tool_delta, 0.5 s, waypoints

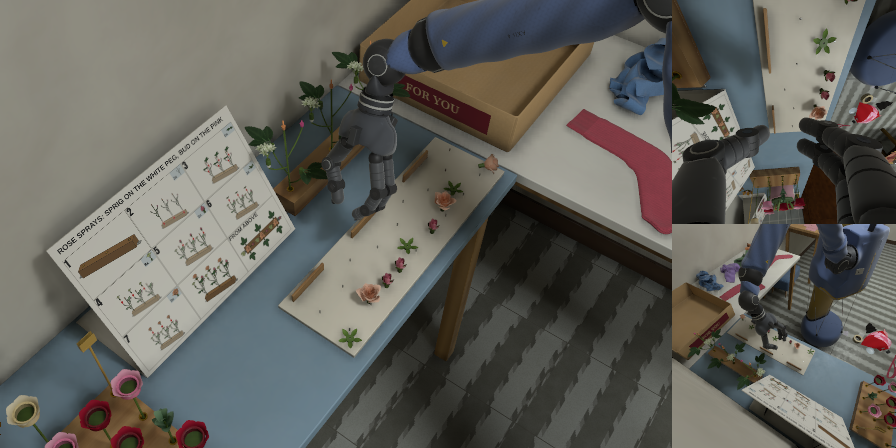R 26 1015 857, -21 89 -40, 76 -10 -64, 37, tips 0 -30 177, 15 29 178, -15 29 178. Base. Camera 1183, 0 78 62, 100 0 0

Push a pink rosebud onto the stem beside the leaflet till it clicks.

R525536516485528462500i500500500m500501500 B500500500
